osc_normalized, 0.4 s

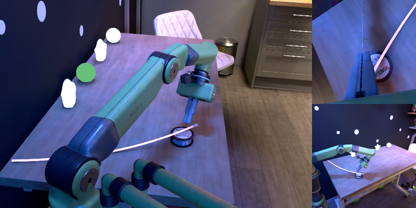R 424 118 961, -54 -27 -80, -45 89 -1, 0. Camera -190 -466 1512, 56 67 -50, 78 -62 4

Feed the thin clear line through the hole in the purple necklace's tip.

[0.072, 0.013, -0.069, 0.076, -0.170, -0.090, 1.00]
